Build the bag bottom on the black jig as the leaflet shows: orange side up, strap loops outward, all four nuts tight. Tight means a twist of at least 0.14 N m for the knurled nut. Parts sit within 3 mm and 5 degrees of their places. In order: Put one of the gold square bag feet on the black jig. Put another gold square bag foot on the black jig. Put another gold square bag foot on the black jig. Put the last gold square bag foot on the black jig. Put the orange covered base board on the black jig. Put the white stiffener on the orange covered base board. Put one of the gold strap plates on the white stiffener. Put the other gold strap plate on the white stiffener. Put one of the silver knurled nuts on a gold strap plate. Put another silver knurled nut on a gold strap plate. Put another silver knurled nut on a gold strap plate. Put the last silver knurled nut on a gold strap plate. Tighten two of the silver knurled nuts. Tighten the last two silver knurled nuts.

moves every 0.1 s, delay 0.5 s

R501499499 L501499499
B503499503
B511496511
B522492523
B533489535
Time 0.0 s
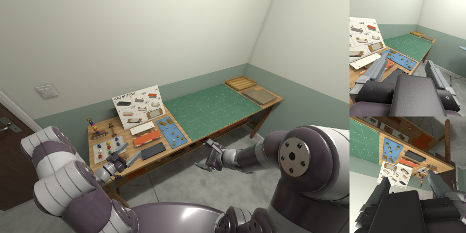C544 R534642332456573552453531417094e553539269 L444652347555507583583497445094e408580302

B544486545
B552484553
B559482560
B563481565
B565481567
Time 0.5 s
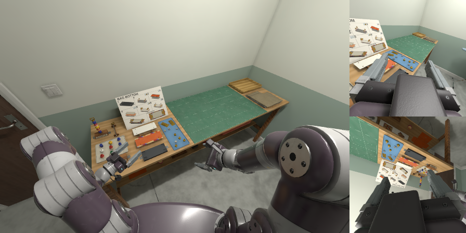C543 R534642332456573552453531417094e553539271 L445652348555507583583497445094e408580304

B565481567
B563481564
B559482560
B552484554
B544486545
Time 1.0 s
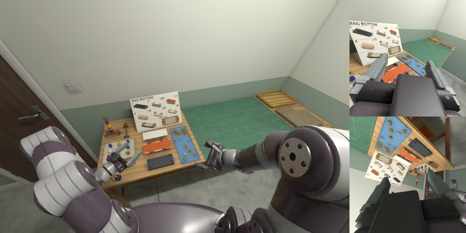C543 R534642332456573552453531417094e552539269 L444652347555507583583497445094e407580302

B534489535
B523493524
R499499497 B511496512
hold
hold
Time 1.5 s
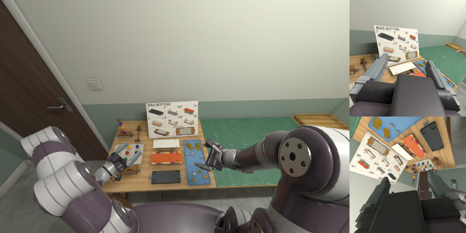C544 R533642331456573552453530417094e552539267 L444652346555507583583497445094e407580300

hold
hold
hold
hold
hold
